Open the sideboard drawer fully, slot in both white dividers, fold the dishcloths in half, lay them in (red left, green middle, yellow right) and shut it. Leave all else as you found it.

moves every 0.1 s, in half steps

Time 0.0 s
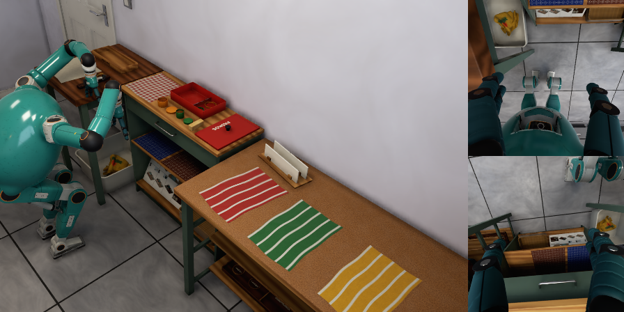C538 R374798677500600500436500577126t500425646i512574647m488574647e364765609 L325799748500600500565500424126t500575645i512426647m488426647e285752810

hold
R500496500 L500496500
R500484498e507498503 L500484500e506502501
R500470498500500498500e509490504 L498470498e510498500
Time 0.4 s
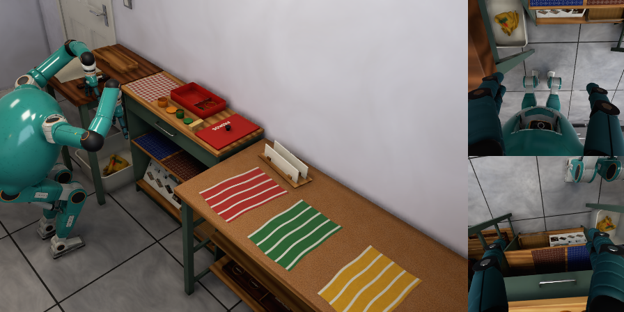C538 R374795677500600501436500577126t500425646i512574647m488574647e365765609 L325796748500600500564500423126t500575645i512426647m488426647e285752810

R500458500e507474505 L500460498e505484497
R498450500e506466507 L500452500e503476495
R498444500500500500500e506462509 L500446500502500500500e503470493
R500450500e501460504 L500452500e501468494
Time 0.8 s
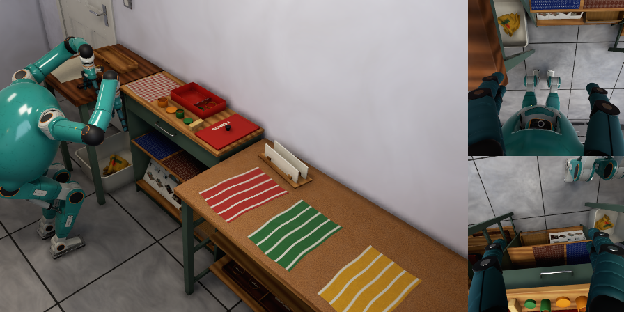C538 R373784677501600501436500577126t500425646i512574647m488574647e366759611 L325785748500600501564500424126t500575645i512426647m488426647e286748809

R500458500e498460502 L500458500e499470496
R500460500e498462502 L500460500e499472496
R500460500e498464502 L500462500e499472496
R502464500e498466500 L500464500e497472496
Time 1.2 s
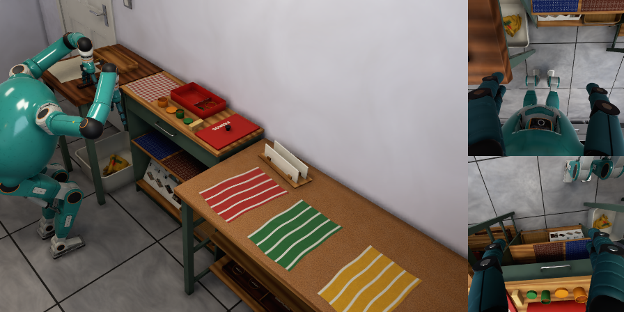C538 R373776677500600501436500577126t500425646i512574647m488574647e366750611 L325777748500600501564501424126t500575645i512426647m488426647e286741808

R502468500500500498500e498468500 L500468500e498474498
R500470500e498468498 L500470500e498474498
R500466500e498464498 L500468500e498474498
R500462500e498460498 L500462500e497470496
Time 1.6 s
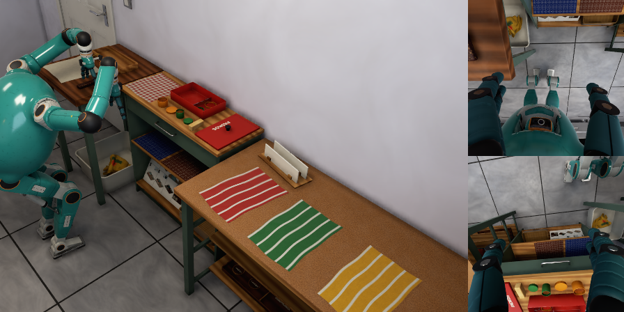C538 R374769677501600501436500576126t500425646i512574647m488574647e365743611 L325770748500600501564500424126t500575645i512426647m488426647e286735807

R500460500e498458498 L500462500e497470496
R500460500e496456499 L500462500e497470496
R500468500e495458497 L500468502e498474498
R502482500498502500500e495464495 L502480502498500500500e498482500
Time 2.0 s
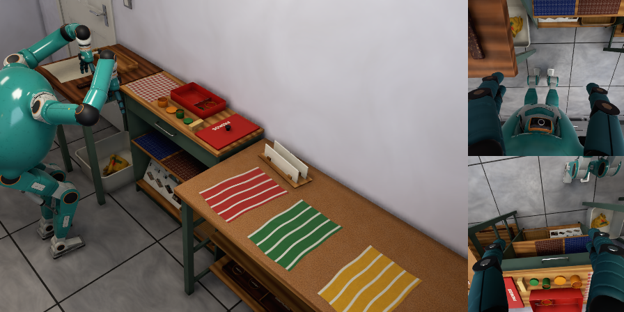C538 R374761677501600501436500576126t500425646i512574647m488574647e365734611 L325762748500600501565500424126t500575645i512426647m488426647e285729806

Le504500499
L500502500
hold
hold
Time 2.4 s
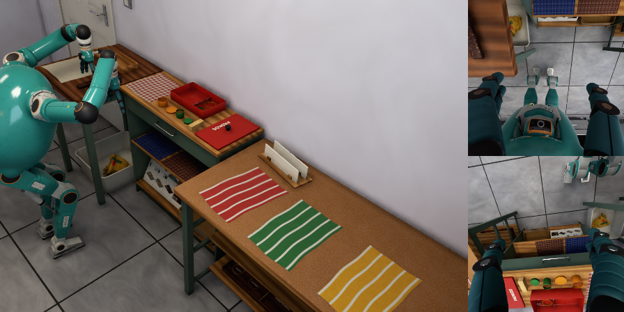C538 R374761677500600500436500577126t500425646i512574647m488574647e364731610 L325762748500600500565500424126t500575645i512426647m488426647e286729807

hold
L500484500t500495500i500505500m500505500e491476498
L500472500t500488500i500512500m500512500e485458495
L500478500t500488500i500512500m500512500e489470496
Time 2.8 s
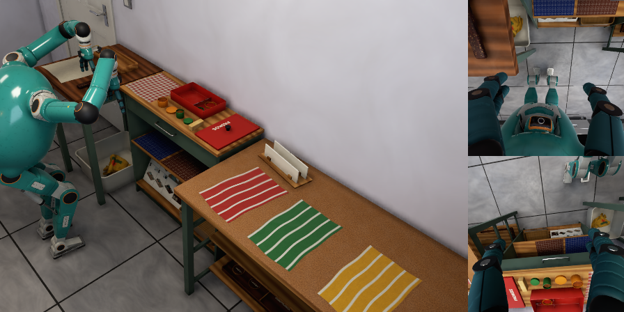C538 R374761677500600500436500577126t500425646i512574647m488574647e364731610 L325759748500600500565500424115t500567646i512434647m488434647e284725806

L500492500t500490500i500511500m500511500e497488496
Lt500493500i500511500m500511500
Lt500494500i500511500m500511500
Lt500495500i500511500m500511500
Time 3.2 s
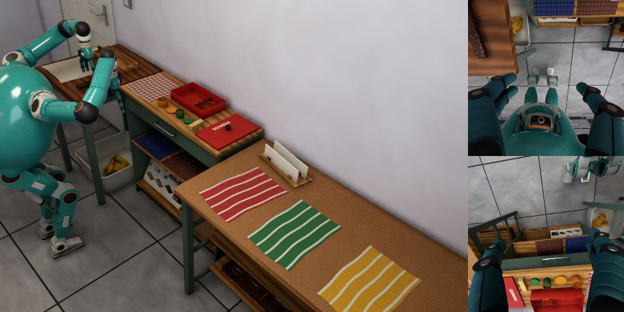C538 R374761677500600500436500577126t500425646i512574647m488574647e364731610 L325758748500600500565500424093t500558646i512447647m488447647e283723806

Lt500494500i500511500m500511500
Lt500493500i500511500m500511500
Lt500492500i500511500m500511500 B500499500
Lt500491500i500512500m500512500 B500497500
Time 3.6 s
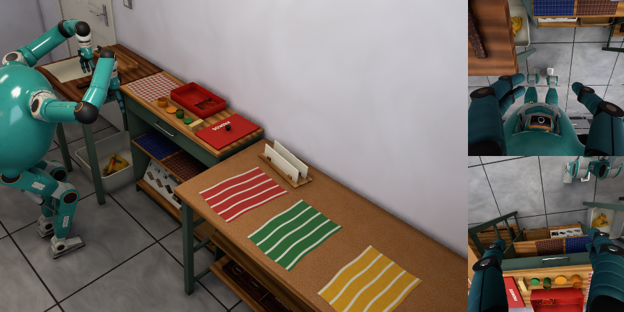C538 R374761677500600500436500577126t500425646i512574647m488574647e364731610 L325758748500600500565500424072t500550646i512460647m488460647e284723806

Lt500491500i500512500m500512500 B499496501
Lt500491500i500512500m500512500 B498494501
Lt500491500i500512500m500512500 B498492502
Lt500489500i500506500m500506500 B498490502
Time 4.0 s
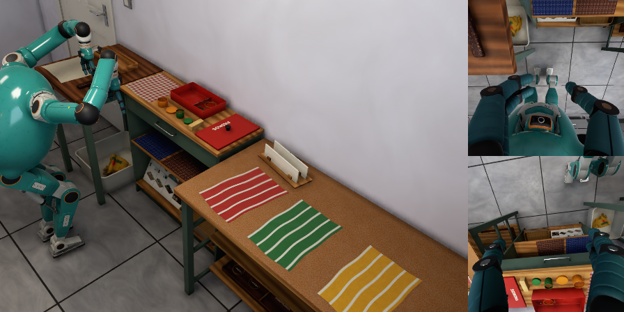C538 R375761675501600500436500577126t500425646i512574647m488574647e366731608 L326758746500600500565500424048t500539646i512474647m488474647e284723804

Lt500488500i500506500m500506500 B498489502
Lt500487500 B498487502
Lt500496499i500504499m500504499 B498486502
Lt500487496i500511497m500511497 B497484503
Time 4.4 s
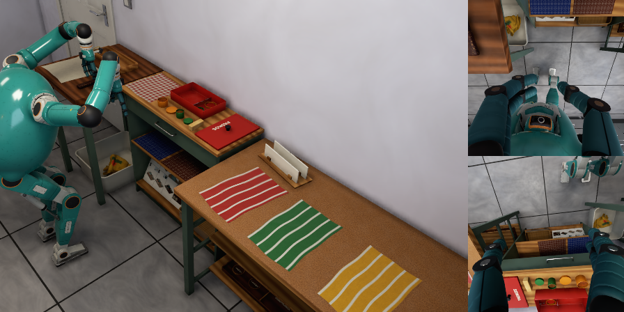C538 R378761671500600500435500576126t500425646i512574647m488574647e369731604 L329758741500600500565500424032t500527646i512478647m488478647e286723799

Lt500496499i500503499m500503499 B496482503
Lt500488497i500507498m500507498 B496481504
Lt500501501i500495501m500495501 B496479504
Lt500502501 B496478504
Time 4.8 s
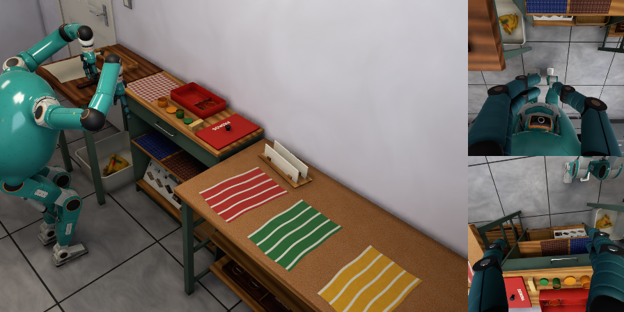C538 R383761665501600500434500575126t500425646i512574647m488574647e374731598 L333758735500600500566500425020t500519644i512482645m488482645e289723792

Lt500505502 B496476504
Li500497501m500497501 B495475504
B495474505
B495472505
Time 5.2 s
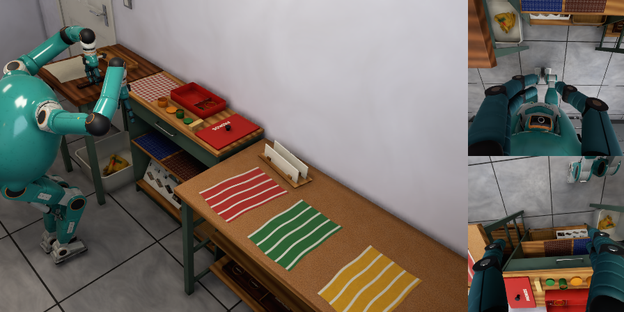C538 R389761657501600500433500574126t500425646i512574647m488574647e381731591 L338758726500600500567500426027t500523645i512478647m488478647e293723783

B495470505
B494470505
B494469506
B494467506
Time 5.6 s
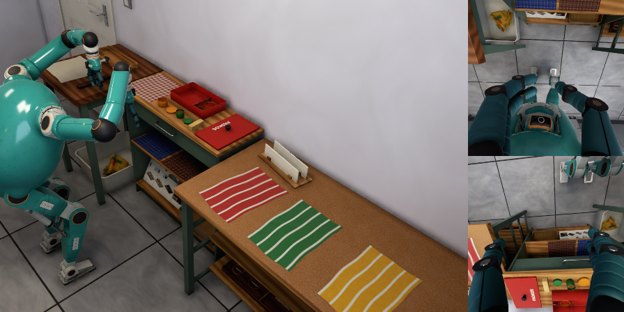C538 R396761647501600500432500573126t500425646i512574647m488574647e389731581 L344758716500600500568500427028t500523645i512478647m488478647e299723772

B494466506
B493465506
B493465507
B493464507
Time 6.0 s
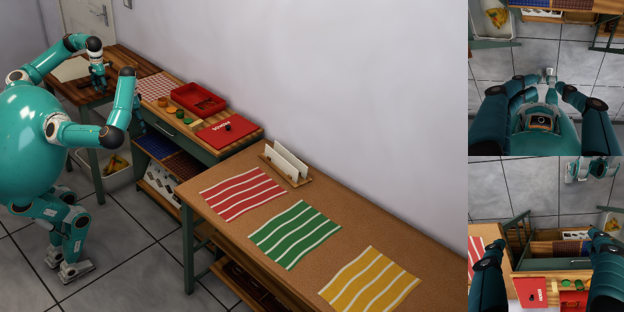C538 R404761637500600500431500572126t500425646i512574647m488574647e399731571 L351758704500600500570500428028t500523645i512478647m488478647e305723760

B493463507
B493462506
B493461507
B493461507
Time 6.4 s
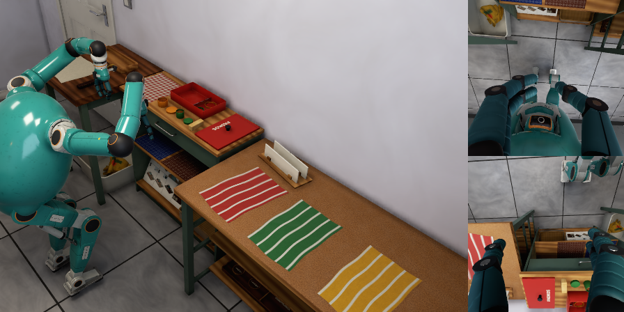C538 R414761625500600500429500571126t500425646i512574647m488574647e409731559 L359758691500600500571500430028t500523645i512478647m488478647e312723747

B493460507
B492460507
B492459507
B492459508
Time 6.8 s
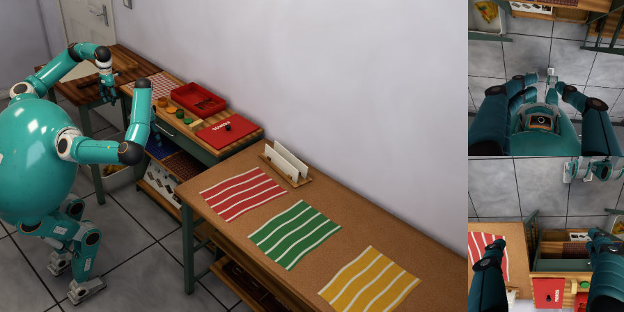C538 R424761613501600500428500569126t500425646i512574647m488574647e421731547 L368758678500600500573500431028t500523645i512478647m488478647e319723733

B493459508
B493458507
B492458507
B492458507
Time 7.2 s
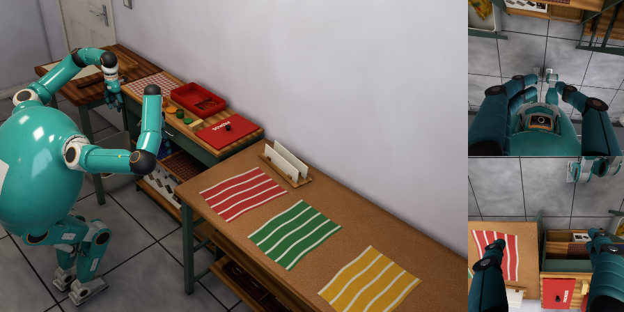C538 R435761602500600500426500567126t500425646i512574647m488574647e433731535 L378758665500600500574500433028t500523645i512478647m488478647e327723718

B492459508
B492459508
B492459507
B493459507
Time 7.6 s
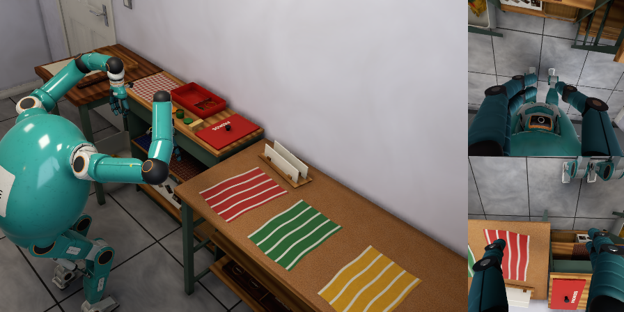C538 R446761590500600500425500566126t500425646i512574647m488574647e446731524 L387758652500600500576500435028t500523645i512478647m488478647e336723704

B493459507
B492460507
B492460507
B493461507
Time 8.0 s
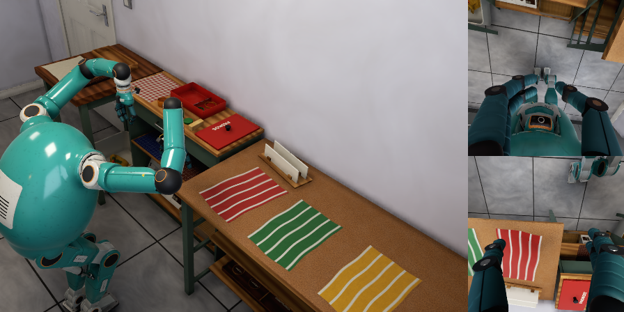C538 R457761579501600500423500564126t500425646i512574647m488574647e458731513 L397758640500600500577500436028t500523645i512478647m488478647e344723691

B493461507
B493462507
B493463507
B493464507
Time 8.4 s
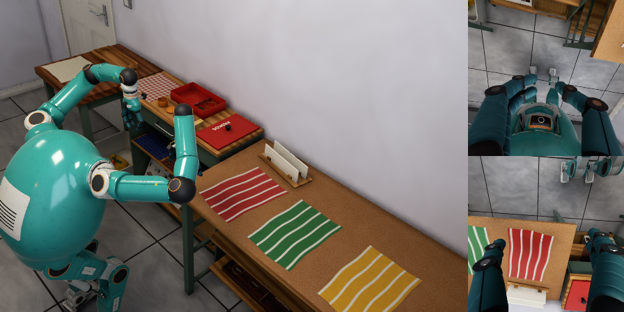C538 R468761569500600500422500563126t500425646i512574647m488574647e470731502 L406758629500600500578500438028t500523645i512478647m488478647e353723678

B493464507
B494465506
B494466506
B494468506
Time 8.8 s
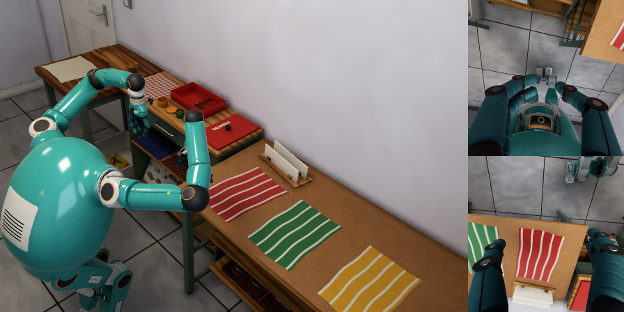C538 R478761560500600500421500561126t500425646i512574647m488574647e482731493 L415758618500600500580500440028t500523645i512478647m488478647e361723667

B494469506
B494470505
B494471505
B495472505
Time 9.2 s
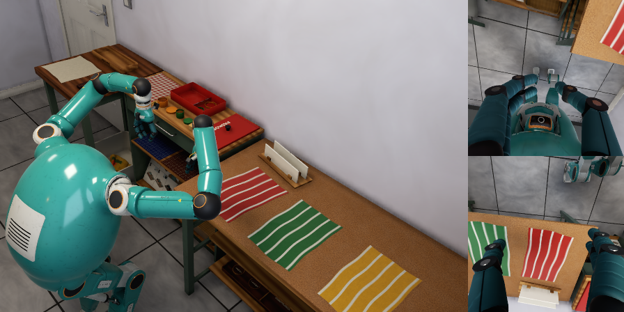C538 R486761552500600500420500560126t500425646i512574647m488574647e491731486 L423758610500600500581500441028t500523645i512478647m488478647e368723657

B495473505
B495475504
B496476504
B496478504
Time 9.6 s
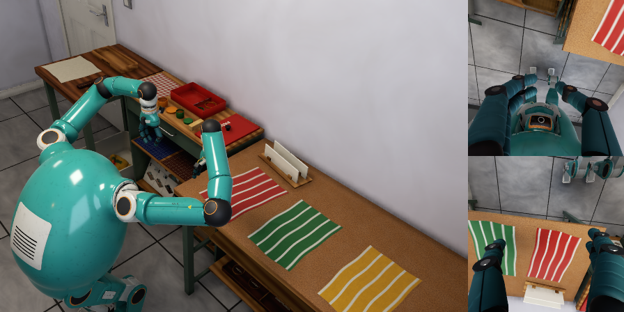C538 R494761546500600500419500559126t500425646i512574647m488574647e500731479 L429758602500600500581500442028t500523645i512478647m488478647e374723649

B496479504
B496481503
B497482503
B497484503
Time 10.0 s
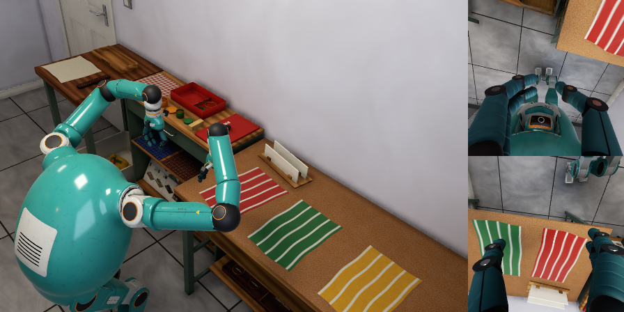C538 R499761541500600500418500558126t500425646i512574647m488574647e506731474 L434758597500600500582500443028t500523645i512478647m488478647e379723643

B497485503
B497487502
B498489502
B498491502
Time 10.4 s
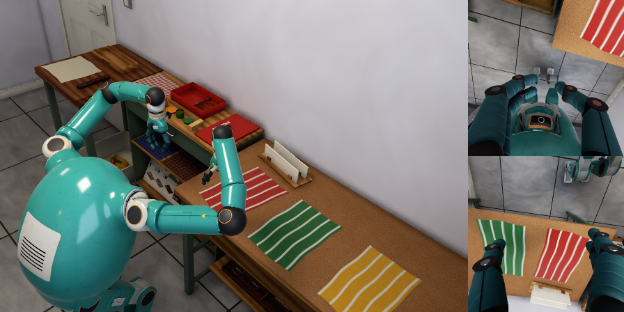C538 R503761538500600500418500557126t500425646i512574647m488574647e511731471 L438758593500600500582500443028t500523645i512478647m488478647e382723639

B499492502
B499494501
B499496501
B499497500
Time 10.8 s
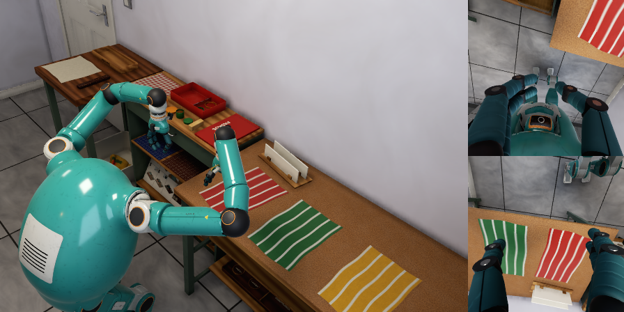C538 R505761537500600500418500557126t500425646i512574647m488574647e513731470 L439758592500600500583500444028t500523645i512478647m488478647e383723637

hold
hold
hold
hold
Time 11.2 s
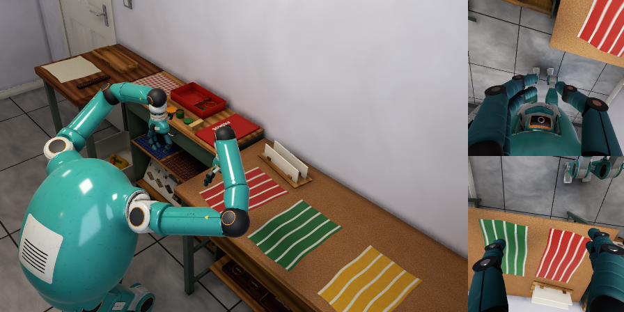C538 R505761536500600500418500557126t500425646i512574647m488574647e513731469 L439758592500600500583500443028t500523645i512478647m488478647e384723636

hold
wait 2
L501502496494500499500
L501506487487498499500
L502510481480496500500
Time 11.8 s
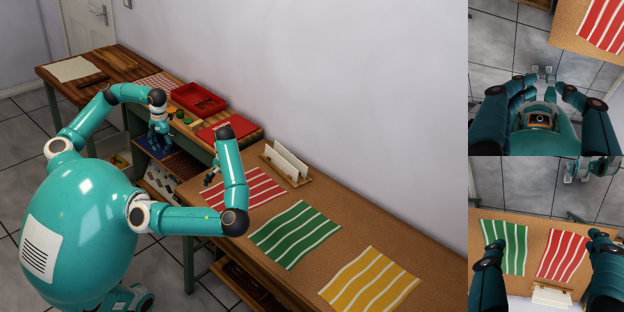C538 R505761536500600500418500557126t500425646i512574647m488574647e513731469 L439759591500600496583497444028t500523645i512478647m488478647e383725637

L504512473469496500500
L507512466461494498500e489532517
L508508460453490498500
L509500455445486499500
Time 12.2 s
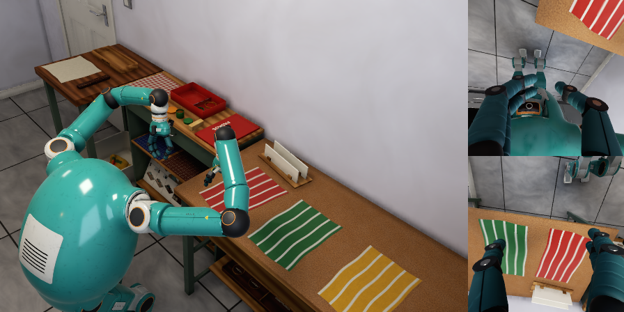C538 R505761536500600500418500557126t500425646i512574647m488574647e513731469 L441761583502595469585482451028t500523645i512478647m488478647e382732640

L511492455437484501500e482558522
L516480458431480502500
L521464465425474501500
L527450480419468505500e467578519
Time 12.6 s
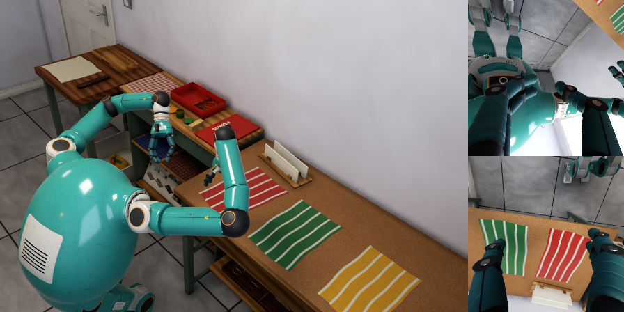C538 R505761536500600500418500557126t500425646i512574647m488574647e513731469 L443757573507573432591467474028t500523645i512478647m488478647e377746645

L531440502416464507500e459578517
L539434529410460509500e452584514
L545432560407454513500e447592509
L548436594404450518500e444590504
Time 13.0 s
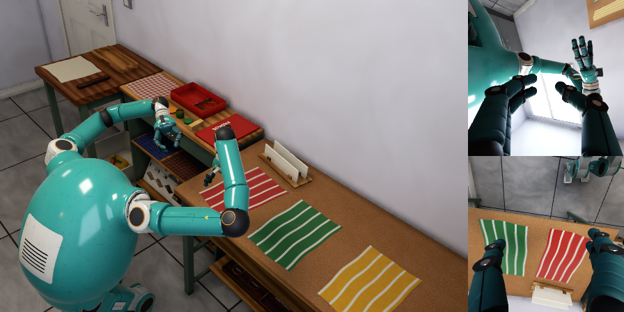C538 R505761536500600500418500557126t500425646i512574647m488574647e513731469 L452743575528521406593471521028t500523645i512478647m488478647e368763648

L547450627402448520500e436588499
L544476660401446525500e433586492
L535504687401444527500e429584484
L523538708402444531500e426580479
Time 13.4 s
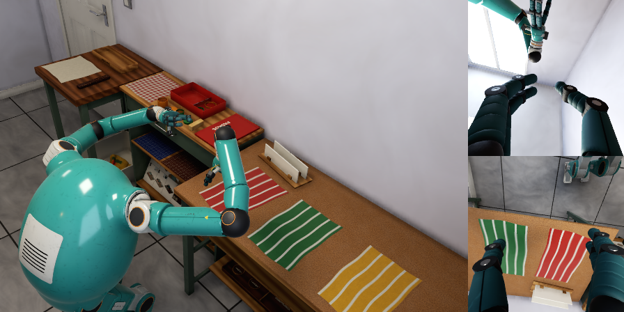C538 R505761536500600500418500557126t500425646i512574647m488574647e513731469 L463733611568463436573526563028t500523645i512478647m488478647e353781647

L504578718403444534500e423574473
L484612720403444536500e420566470
L460640709407444536500e419558466
L438654691416444536500
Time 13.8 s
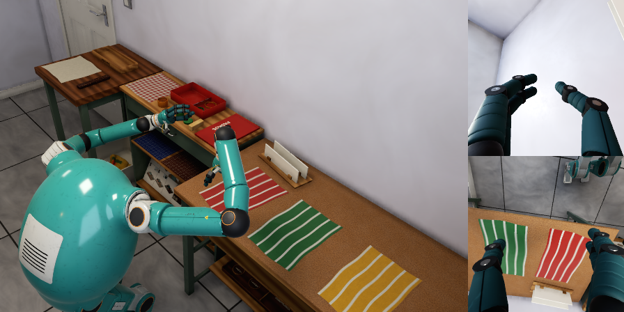C538 R505761536500600500418500557126t500425646i512574647m488574647e513731469 L462755658593462499534582546028t500523645i512478647m488478647e337794641

L420646664430448535500
L406628638442450535500
L400608611452454534500e441502480
L400594588460460535500e447496482
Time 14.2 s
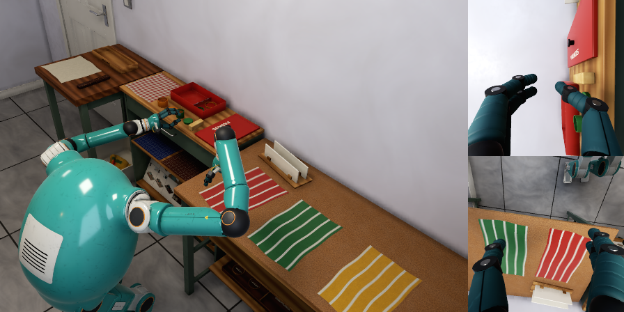C538 R505761536500600500418500557126t500425646i512574647m488574647e513731469 L442784690590497543499600509028t500523645i512478647m488478647e322797636

L402582567466468534500e454492485
L405572553470472531500e457488489
L414564536471476528500e463486491
L421554525475480526500e470486492
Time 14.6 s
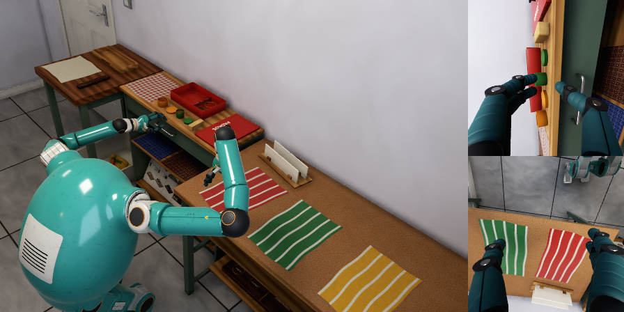C538 R505761536500600500418500557126t500425646i512574647m488574647e513731469 L422802702576529558476596484028t500523645i512478647m488478647e312794633

L430546515478484523500e474486493
L438540509482486520500e478488494
L450530504485488517500e483490495
L463522500488492513500e487492497
